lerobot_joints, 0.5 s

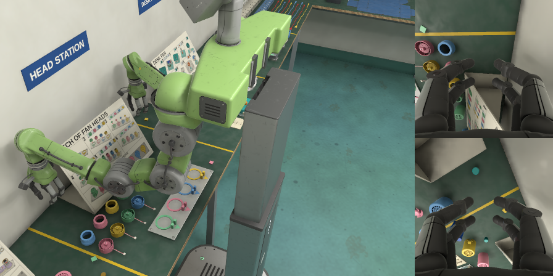R joints 16 22 32 49 133 131 145, 588 -338 142, 0 0 -100, 88 -47 -1, 32, tips 19 -24 147, 18 24 147, -18 24 147, -18 -24 147. L joints 11 10 45 58 121 147 -70, 559 286 182, 0 0 -100, 100 0 0, 30, tips 18 23 146, 18 -23 147, -18 -23 147, -18 23 146. Torso joints 778. Base. Camera -284 880 1197, 30 -71 -64, -91 -41 3
{"right_j1.pos": 15.6, "right_j2.pos": 21.9, "right_j3.pos": 32.3, "right_j4.pos": 49.3, "right_j5.pos": 132.8, "right_j6.pos": 130.6, "right_j7.pos": 145.3, "right_grip.pos": 25, "right_thumb_x.pos": 18.6, "right_thumb_y.pos": -23.8, "right_thumb_z.pos": 146.9, "right_index_x.pos": 18.4, "right_index_y.pos": 23.9, "right_index_z.pos": 146.5, "right_middle_x.pos": -18.4, "right_middle_y.pos": 23.6, "right_middle_z.pos": 146.5, "right_ring_x.pos": -18.4, "right_ring_y.pos": -23.6, "right_ring_z.pos": 146.8, "left_j1.pos": 10.6, "left_j2.pos": 9.8, "left_j3.pos": 45.3, "left_j4.pos": 57.5, "left_j5.pos": 120.9, "left_j6.pos": 146.8, "left_j7.pos": -70.1, "left_grip.pos": 24, "left_thumb_x.pos": 18.4, "left_thumb_y.pos": 23.3, "left_thumb_z.pos": 146.4, "left_index_x.pos": 18.4, "left_index_y.pos": -23.2, "left_index_z.pos": 146.7, "left_middle_x.pos": -18.4, "left_middle_y.pos": -23.4, "left_middle_z.pos": 146.7, "left_ring_x.pos": -18.4, "left_ring_y.pos": 23.1, "left_ring_z.pos": 146.1, "t1.pos": 777.7, "forward.pos": 0.0, "left.pos": 0.0, "turn_left.pos": 0.0}

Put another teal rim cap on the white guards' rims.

{"right_j1.pos": 15.6, "right_j2.pos": 26.6, "right_j3.pos": 17.3, "right_j4.pos": 46.8, "right_j5.pos": 144.7, "right_j6.pos": 110.0, "right_j7.pos": 157.1, "right_grip.pos": 25, "right_thumb_x.pos": 18.6, "right_thumb_y.pos": -23.9, "right_thumb_z.pos": 146.9, "right_index_x.pos": 18.4, "right_index_y.pos": 24.0, "right_index_z.pos": 146.4, "right_middle_x.pos": -18.4, "right_middle_y.pos": 23.6, "right_middle_z.pos": 146.7, "right_ring_x.pos": -18.4, "right_ring_y.pos": -23.0, "right_ring_z.pos": 146.6, "left_j1.pos": 10.7, "left_j2.pos": 9.8, "left_j3.pos": 45.3, "left_j4.pos": 57.5, "left_j5.pos": 120.9, "left_j6.pos": 146.8, "left_j7.pos": -70.1, "left_grip.pos": 24, "left_thumb_x.pos": 18.4, "left_thumb_y.pos": 23.1, "left_thumb_z.pos": 146.0, "left_index_x.pos": 18.4, "left_index_y.pos": -23.5, "left_index_z.pos": 146.0, "left_middle_x.pos": -18.4, "left_middle_y.pos": -23.1, "left_middle_z.pos": 146.3, "left_ring_x.pos": -18.4, "left_ring_y.pos": 23.4, "left_ring_z.pos": 146.2, "t1.pos": 777.7, "forward.pos": -0.1, "left.pos": 0.0, "turn_left.pos": 0.0}
